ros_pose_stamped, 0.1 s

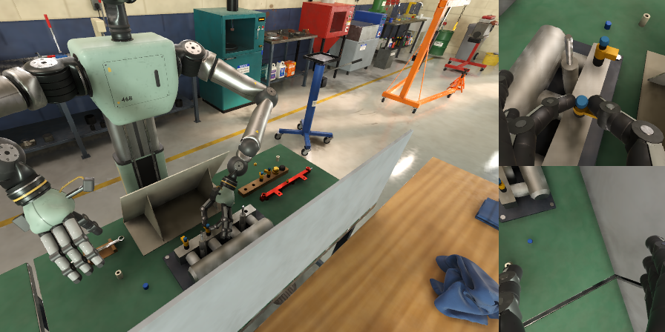R 578 -317 351, 42 27 -87, 90 -26 36, 126, tips 0 -75 145, 23 74 147, 0 74 147, -23 74 147. L 513 9 111, 22 -72 -65, -96 -30 0, 11, tips 0 15 144, 23 -78 145, 0 -14 146, -23 -78 145. Base. Camera 1022 -284 833, -58 54 -61, 65 76 5
right_pose: {position: {x: 0.5779, y: -0.3167, z: 0.3510}, orientation: {x: 0.751, y: 0.607, z: 0.257, w: 0.028}}
right_gripper: {position: 0.1261}
right_thumb: {thumb_x: 0.0000, thumb_y: -0.0753, thumb_z: 0.1451}
right_index: {index_x: 0.0230, index_y: 0.0737, index_z: 0.1467}
right_middle: {middle_x: 0.0000, middle_y: 0.0737, middle_z: 0.1467}
right_ring: {ring_x: -0.0230, ring_y: 0.0737, ring_z: 0.1467}
left_pose: {position: {x: 0.5131, y: 0.0086, z: 0.1107}, orientation: {x: 0.733, y: -0.539, z: 0.334, w: 0.247}}
left_gripper: {position: 0.0114}
left_thumb: {thumb_x: 0.0000, thumb_y: 0.0151, thumb_z: 0.1445}
left_index: {index_x: 0.0230, index_y: -0.0778, index_z: 0.1453}
left_middle: {middle_x: 0.0000, middle_y: -0.0140, middle_z: 0.1464}
left_ring: {ring_x: -0.0230, ring_y: -0.0777, ring_z: 0.1453}
base: {forward: 0.0000, left: 0.0000, turn_left: 0.000}

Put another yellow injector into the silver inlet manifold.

right_pose: {position: {x: 0.5777, y: -0.3168, z: 0.3511}, orientation: {x: 0.751, y: 0.607, z: 0.257, w: 0.029}}
right_index: {index_x: 0.0230, index_y: 0.0736, index_z: 0.1468}
right_middle: {middle_x: 0.0000, middle_y: 0.0736, middle_z: 0.1468}
right_ring: {ring_x: -0.0230, ring_y: 0.0736, ring_z: 0.1468}
left_pose: {position: {x: 0.5131, y: 0.0086, z: 0.1106}, orientation: {x: 0.732, y: -0.539, z: 0.334, w: 0.246}}
left_gripper: {position: 0.0236}
left_thumb: {thumb_x: 0.0000, thumb_y: 0.0221, thumb_z: 0.1445}
left_index: {index_x: 0.0230, index_y: -0.0908, index_z: 0.1383}
left_middle: {middle_x: 0.0000, middle_y: -0.0210, middle_z: 0.1464}
left_ring: {ring_x: -0.0230, ring_y: -0.0907, ring_z: 0.1383}
